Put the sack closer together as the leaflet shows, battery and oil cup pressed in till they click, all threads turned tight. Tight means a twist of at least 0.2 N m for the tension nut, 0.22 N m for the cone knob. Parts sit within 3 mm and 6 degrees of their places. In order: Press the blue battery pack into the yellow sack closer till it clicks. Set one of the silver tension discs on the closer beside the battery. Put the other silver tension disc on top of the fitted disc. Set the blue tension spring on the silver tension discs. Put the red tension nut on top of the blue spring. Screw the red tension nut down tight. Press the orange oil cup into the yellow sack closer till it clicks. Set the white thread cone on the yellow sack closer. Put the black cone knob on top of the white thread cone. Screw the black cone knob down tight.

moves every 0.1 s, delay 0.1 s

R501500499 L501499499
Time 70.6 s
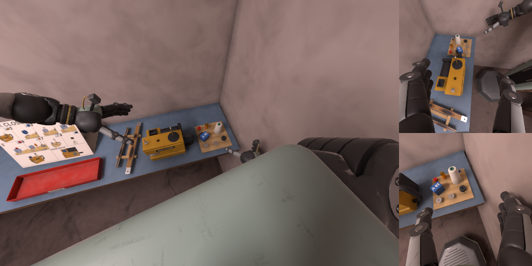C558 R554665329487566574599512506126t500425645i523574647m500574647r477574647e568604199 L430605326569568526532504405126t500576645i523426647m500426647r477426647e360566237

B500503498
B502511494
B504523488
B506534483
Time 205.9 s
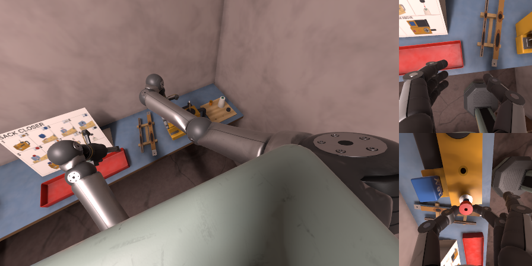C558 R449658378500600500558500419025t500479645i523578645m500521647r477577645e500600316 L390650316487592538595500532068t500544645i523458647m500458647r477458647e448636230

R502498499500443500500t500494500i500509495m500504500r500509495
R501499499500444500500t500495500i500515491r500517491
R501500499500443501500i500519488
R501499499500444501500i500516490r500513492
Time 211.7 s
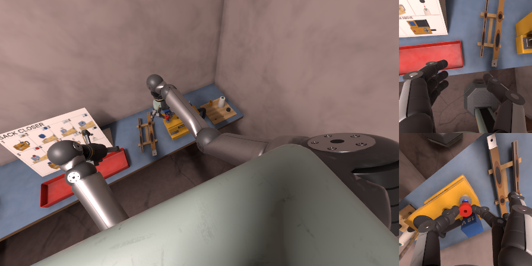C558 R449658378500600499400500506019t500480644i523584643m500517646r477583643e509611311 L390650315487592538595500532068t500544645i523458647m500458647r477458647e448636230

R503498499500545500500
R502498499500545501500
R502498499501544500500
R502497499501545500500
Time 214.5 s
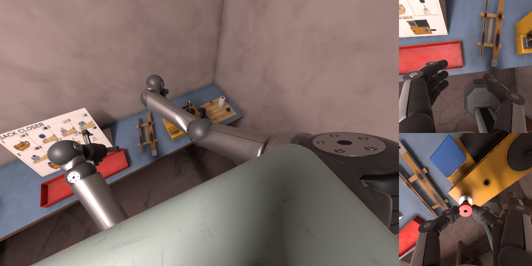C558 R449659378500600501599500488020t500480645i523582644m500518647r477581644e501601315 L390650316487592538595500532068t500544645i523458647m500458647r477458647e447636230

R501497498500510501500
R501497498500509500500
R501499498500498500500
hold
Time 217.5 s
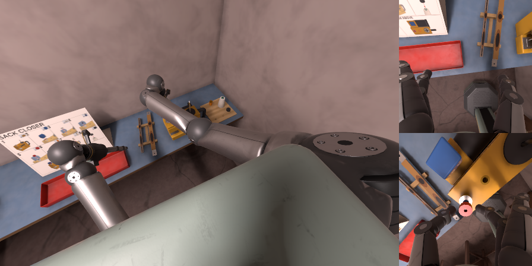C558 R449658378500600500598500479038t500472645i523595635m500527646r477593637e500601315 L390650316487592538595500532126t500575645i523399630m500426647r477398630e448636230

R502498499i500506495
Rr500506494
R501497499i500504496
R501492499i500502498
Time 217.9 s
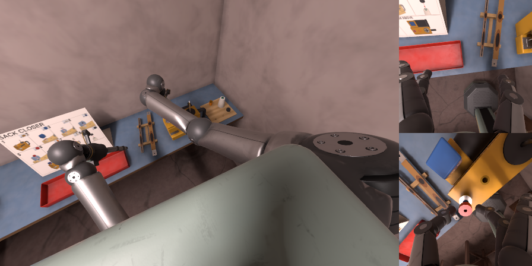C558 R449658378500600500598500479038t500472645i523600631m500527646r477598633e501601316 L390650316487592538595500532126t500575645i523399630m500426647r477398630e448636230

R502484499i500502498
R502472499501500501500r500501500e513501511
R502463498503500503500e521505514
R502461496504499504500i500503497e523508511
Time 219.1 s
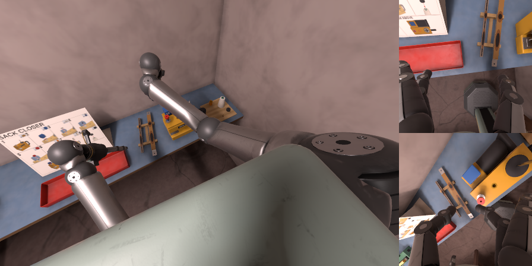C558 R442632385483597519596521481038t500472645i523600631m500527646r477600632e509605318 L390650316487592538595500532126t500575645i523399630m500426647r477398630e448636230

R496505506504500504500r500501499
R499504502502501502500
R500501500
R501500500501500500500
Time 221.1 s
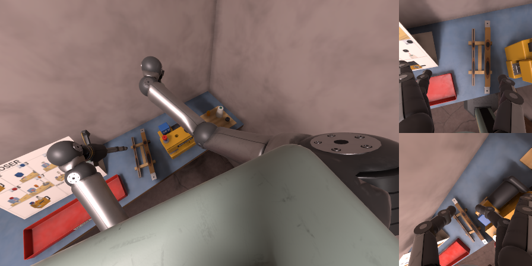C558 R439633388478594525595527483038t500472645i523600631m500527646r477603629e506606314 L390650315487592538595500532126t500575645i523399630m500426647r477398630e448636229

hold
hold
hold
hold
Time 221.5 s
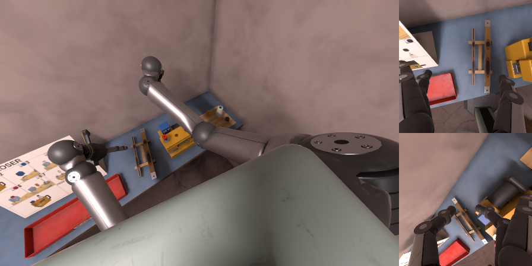C558 R439634389478594525595527483038t500472645i523600631m500527646r477603629e505606315 L390650316487592538595500532126t500575645i523399630m500426647r477398630e447636230

hold
hold
R502499499t500499500 L502499499500501501500
R507502502500498500500t500497500m500502500 L503500500502505504500t500496500m500504500
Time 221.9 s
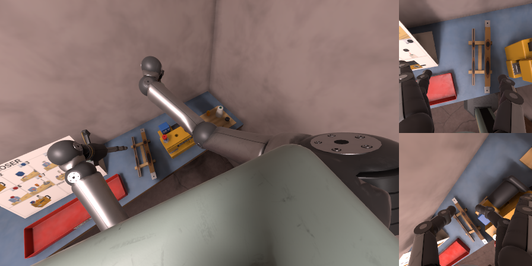C558 R439633389478594525595527483038t500472645i523600631m500527646r477603629e505606315 L390650316487592538595500532126t500575645i523399630m500426647r477398630e447636230

R514506506501495499500 L504500501503510508500t500492500m500507500
R525511510502491498500t500498500 L506499500504512510500t500490500m500510500
R535516513502487498500 L507499500504512511500t500489500m500510500
R544521518503483497500 L507500500504512512500t500491500m500510500
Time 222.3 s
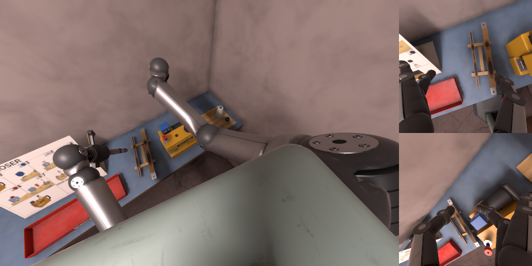C558 R447637393477594525596525493042t500470645i523600631m500529646r477603629e509609314 L392650316482588544598511518114t500566645i523399630m500435647r477398630e451637226

R550525521504480496500 L506500500505514514500t500493500m500510500
R552528522504477495500 L507500500506518516500t500494500m500510500
R552529523505476495500 L508499500507521519500t500494499m500510499
R552530523505476496500 L508499500507522520500t500493499m500510499
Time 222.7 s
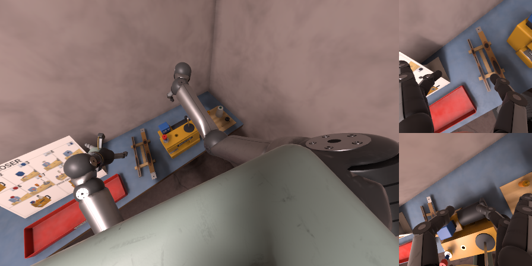C558 R468649402475594522595519526042t500469645i523600631m500529646r477603629e515615312 L394650317476579556595532496093t500558645i523399630m500447647r477398630e453637216

R552532522505475496500 L508500500507522520500t500493500m500511500e500498471
R550532521506476496500 L508499500507521521500t500492500m500511500e487497464
R549533521506477496500 L507499500507521522500t500492500m500512500
R549533521506477496500 L507499500507520522500t500491500m500511500
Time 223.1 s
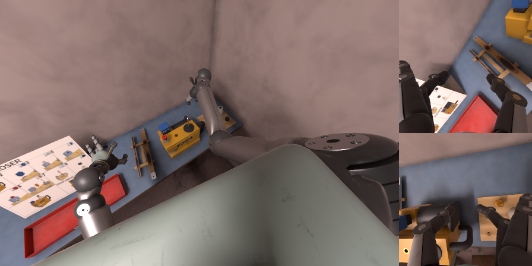C558 R490664412473594519579511560042t500469645i523600631m500529646r477603629e520617313 L397649318474565572574561471073t500550645i523399630m500460647r477398630e453636202

R548533521505479497500 L507499500506520522500t500491500m500505500
R543531519505482497500 L506499500506520522500t500491500m500504500
R535527515504486498500 L506499501507520522500t500492500
R526522510503490498500 L506499500507519523500t500491500
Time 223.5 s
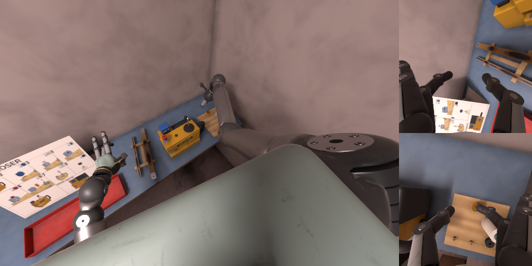C558 R509679422471594517558503582042t500469645i523600631m500529646r477603629e529614321 L400649319479549584538584461056t500541645i523399630m500468647r477398630e445633188

R516515506502494499500 L506499500507519523500t500490498i500500499m500517496r500501500
R508513502501497499500 L505499500508519523500t500499500i500499499m500501500r500499499
R502511500501498500500 L505499500508518523500t500499500
R500506498501499500500 L505498500508518523500t500499501
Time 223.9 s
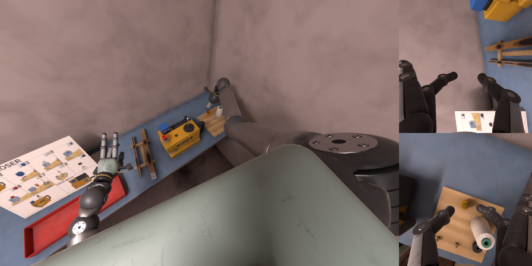C558 R515686424471594516550500586042t500469645i523600631m500529646r477603629e535611327 L403648319491534594494594466041t500534645i523400632m500475646r477400632e436630180

L505498501508518524500i500496497r500497497
L505498501508518523500m500498500
L505498501509518523500i500498498
L505498501509517523500r500497497
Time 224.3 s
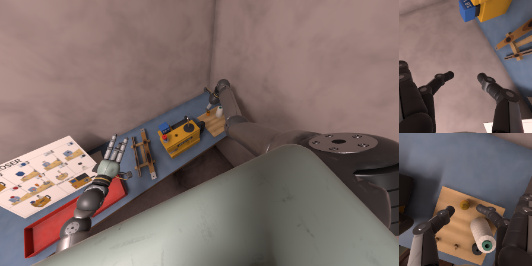C558 R515687424471594517550500587042t500469645i523600631m500529646r477603629e536611327 L406647320507521597454588484045t500533645i523398629m500470647r477400631e425627178

L505498501509517524500
L505497501510517523500
L506497501511518522500
L505497502512518522500
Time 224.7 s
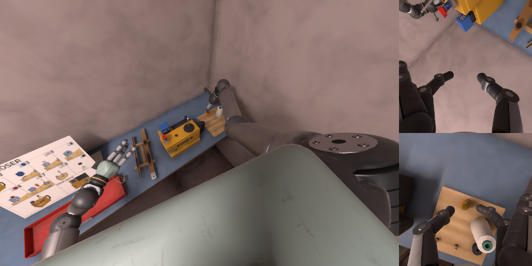C558 R515687424471594517550500587042t500469645i523600631m500529646r477603629e536611326 L408647321527513595426566512046t500532645i523397629m500469647r477400631e411623180

L505497502512517522500
L506497502512517522500
L506496502512517523500
L506496502513517521500
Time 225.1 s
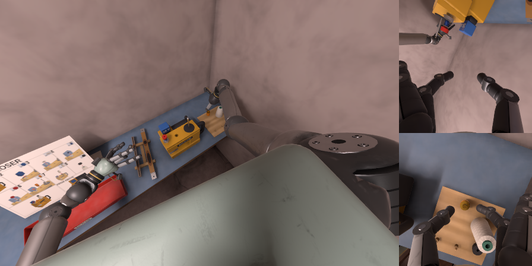C558 R516687424471594517550500587042t500469645i523600631m500529646r477603629e536611326 L411646322548509587416533543046t500532645i523397629m500469647r477400631e397618186

L506496502514518520500
L506497502515518520500
L506496503516519520500
L507495503516519518500
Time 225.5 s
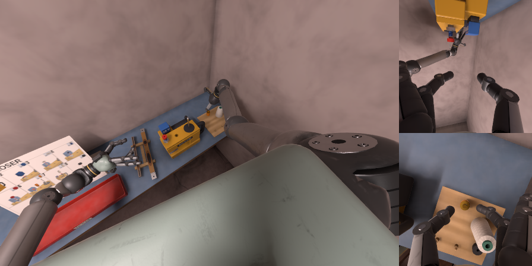C558 R516687424471594517550500587042t500469645i523600631m500529646r477603629e536611326 L414644323568509573427495568046t500532645i523397629m500469647r477400631e384611197

L507495503517519517500
L507495503518519517500
L507495503518519515500
L507494503520520513500
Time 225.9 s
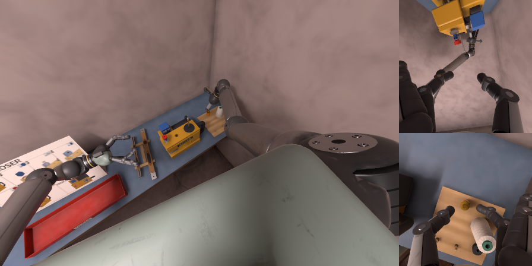C558 R516687424471594517550500587042t500469645i523600631m500529646r477603629e536611326 L417643324584511553455460580046t500532645i523397629m500469647r477400631e374603212

L507494503522519511500
L507493504523518509500
L506493504522517507500
L505495503520513504500
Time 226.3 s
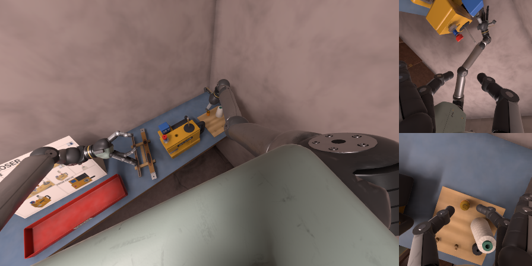C558 R516687424471594517550500587042t500469645i523600631m500529646r477603629e536611326 L419640325594510532484430569046t500532645i523397629m500469647r477400631e370594232

L505497502516508501500
L506498500513506500500
L505498500511505500500
L503499499506503500500
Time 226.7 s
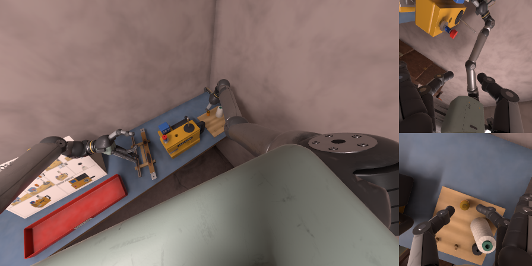C558 R516687424471594517550500587042t500469645i523600631m500529646r477603629e536611325 L421639326597506522493415553046t500532645i523397629m500469646r477400631e370588244

hold
hold
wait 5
L502499499
R500499500 L503499499
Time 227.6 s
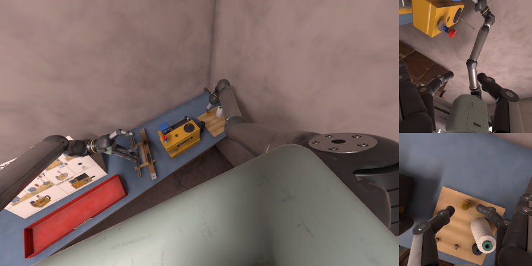C558 R516687424471594517550500587042t500469645i523600631m500529646r477603629e536611326 L421639326598505520494414550046t500532645i523397629m500469647r477400631e371587247

hold
hold
hold
R501503498
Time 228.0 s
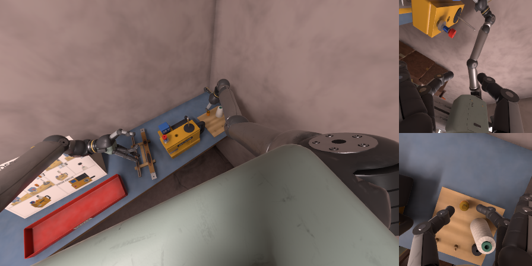C558 R516687424471594517550500587042t500469645i523600631m500529646r477603629e536610326 L421639326598505520494414550046t500532645i523397629m500469647r477400631e371587247

R500508497
R501513497
R501518497
R501520498
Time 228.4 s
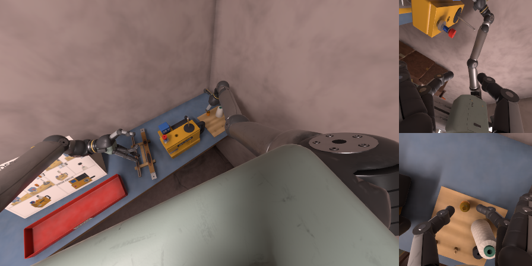C558 R515691424471594517550500587042t500469645i523600631m500529646r477603629e537610327 L421639326598505520494414550046t500532645i523397629m500469647r477400631e371587247

R501518498
R501513498
R501507498
R501502497
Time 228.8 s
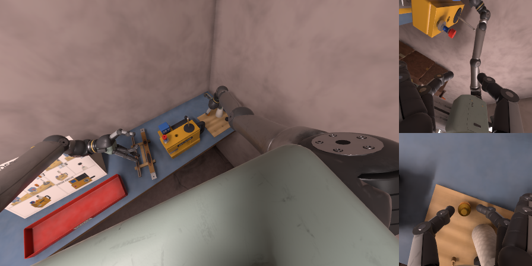C558 R516700424471594517550500587042t500469645i523600631m500529646r477603629e540604333 L421639326598505520494414550046t500532645i523397629m500469647r477400631e371587247

hold
hold
hold
hold
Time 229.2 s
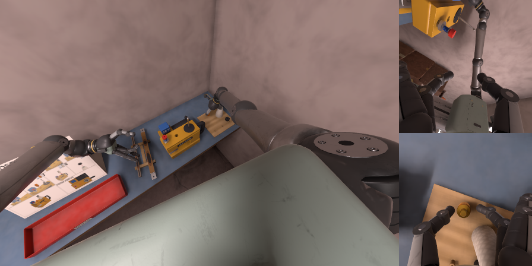C558 R516701424471594517550500587042t500469645i523600631m500529646r477603629e541600335 L421639326598505520494414550046t500532645i523397629m500469647r477400631e371587247

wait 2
Rt500504500i500502498m500497500
Rt500505500m500495500
Rt500506500
Rt500505500m500495500
Rt500505500m500495500
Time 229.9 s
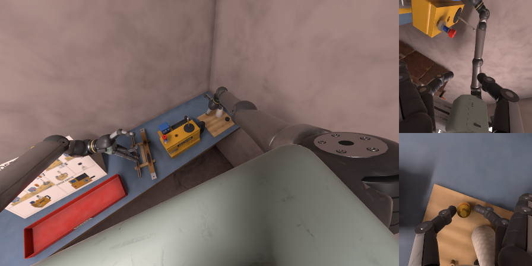C558 R516701424471594517550500587033t500474645i523600632m500525646r477603629e541600335 L421639326598505520494414550046t500532645i523397629m500469646r477400631e371587247

Rt500505500m500495500
Rt500506500m500495500
Rt500503500m500495500
Rt500506498i500502498m500491497r500498502
Rt500512495i500499501m500482492r500494505
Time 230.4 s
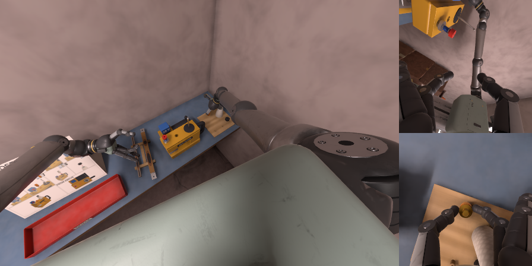C558 R516701424471594517550500587025t500478646i523600632m500521647r477603629e541601335 L421639326598505520494414550046t500532645i523397629m500469647r477400631e371587247

Rt500517492i500496503m500475488
Rt500517493i500494505r500494505
Rt500518493i500493505m500475489r500494505
Ri500493505m500474489r500494505
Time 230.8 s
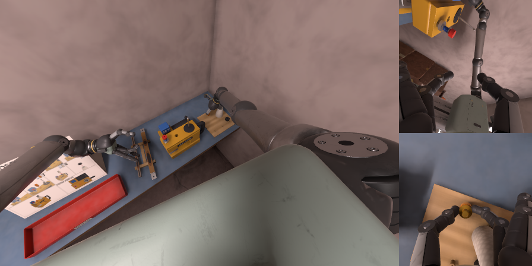C558 R516701424471594517550500587021t500480645i523596635m500518646r477597634e541601335 L421639326598505520494414550046t500532645i523397629m500469647r477400631e371587247

R501493497t500518493r500493505
R501487497t500519492i500495503m500473488
R500479496501500499500e493524479
R500471496504499498500i500497502r500497502e493526475
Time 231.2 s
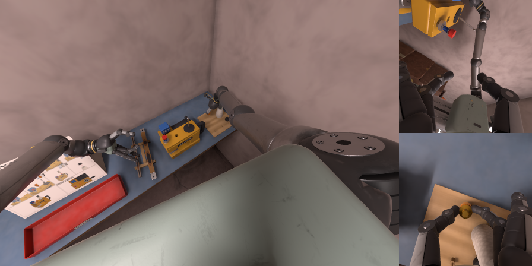C558 R516699424471594517550500587021t500480644i523589640m500518646r477590639e540605332 L421639326598505520494414550046t500532645i523397629m500469647r477400631e371587246

R500465495506499498500i500496502r500497502e492525474
R498462494511498496500e494526469
R497460492515497494500
R495459488517495493500i500497501
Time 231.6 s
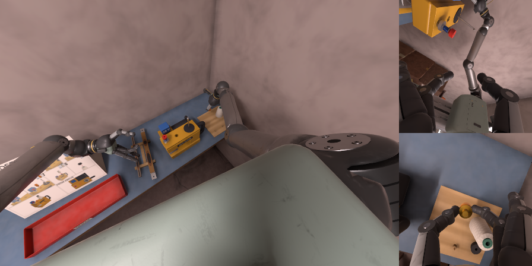C558 R516685422475593526548489587021t500480644i523584643m500518646r477587641e537618318 L421639326598505520494414550046t500532645i523397629m500469647r477400631e371587247

R493457482519493492500 L502499499
R489457475521491492500i500497501r500501499
R486460470522489492500i500496501
R485464468522487493500i500497501r500499500
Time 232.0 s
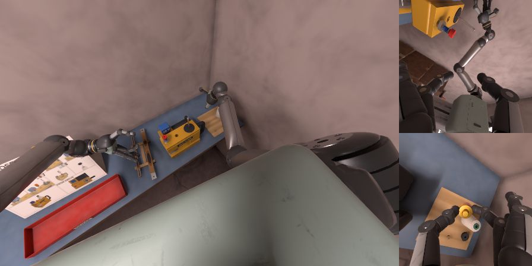C558 R512667415481585549537460584021t500480644i523580644m500518646r477586642e540630299 L422639326598505520494414550046t500532645i523397629m500469647r477400631e371587247

R485468467521486494500r500497501
R484471465520484494500
R483475465519483495500r500495502e537504471
R483477465518482496500r500495502
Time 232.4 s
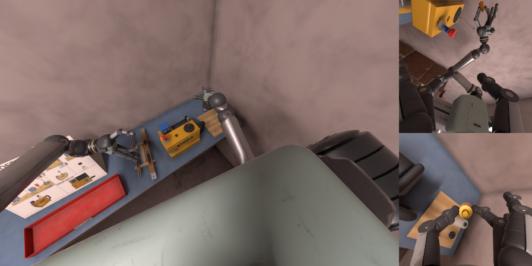C558 R505652401477568569514432572021t500480644i523578645m500518646r477584642e555636281 L422639327598505520494414550046t500532645i523397629m500469647r477400631e371587247

R483478464517480496500
R482479464515479497500
R481481464514478498500
R481482465513477499500
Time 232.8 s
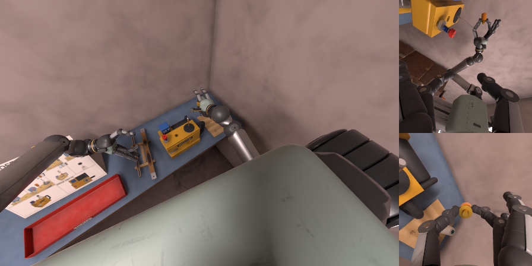C558 R497641386459551575492415553021t500480644i523577645m500518646r477579644e568636269 L421639327598505520494414550046t500532645i523397629m500469647r477400631e371587248

R480483464511476500500
R480485465509476501500
R479486466508476501500
R477485465506475502500 L503499500
